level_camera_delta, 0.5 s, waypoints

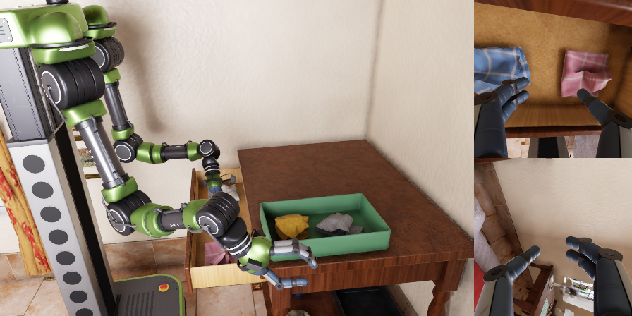R 121 578 604, 94 32 -13, 33 -94 8, 40, tips 0 -29 146, 12 28 146, -12 28 147. L -110 790 1180, 11 99 -9, 7 -10 -99, 75, tips 0 47 145, 12 -45 147, -12 -45 147. Base. Camera 1542, -2 43 90, 100 5 0

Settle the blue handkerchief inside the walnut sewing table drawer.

R500500500500500500499t500500500i500500500m500500500 L492498567500500500501t500500501i500500500m500500500
